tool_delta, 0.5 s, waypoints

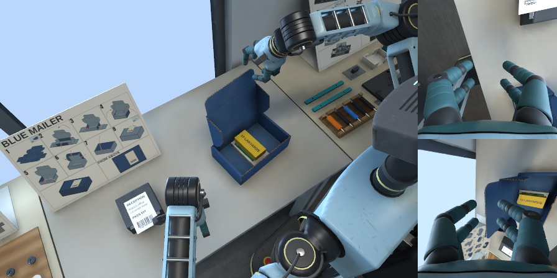R 95 628 629, -33 85 40, 54 52 -66, 34, tips 19 -25 131, 19 25 131, -19 25 131, -19 -25 131. L -92 807 230, 0 100 0, -34 0 94, 49, tips 18 33 131, 19 -32 131, -19 -32 131, -19 33 131. Base. Camera 1752, -5 85 52, 100 6 0

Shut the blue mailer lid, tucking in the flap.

R462434550521499500501t500500500i500501500m500500500r500501500 L500500500500500500483t500493500i500507500m500507500r500492500 B500500500
